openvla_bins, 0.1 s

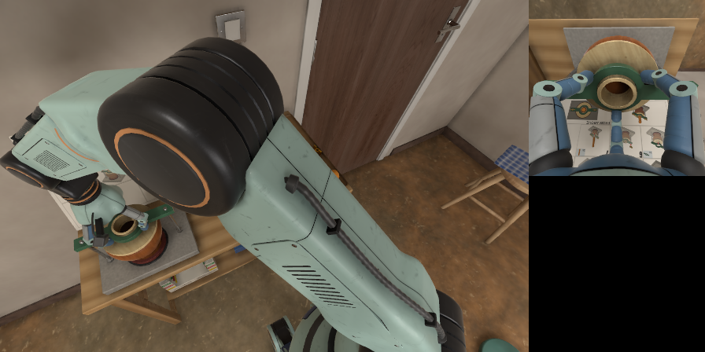R -330 115 587, 2 57 82, -100 -5 6, 75, tips 0 -45 146, 39 22 146, -41 23 146. Base. Camera 706, 0 -58 -82

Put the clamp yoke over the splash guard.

128 128 129 128 128 128 108 128 128 128 128 128 128 128 128 128 128 128 128
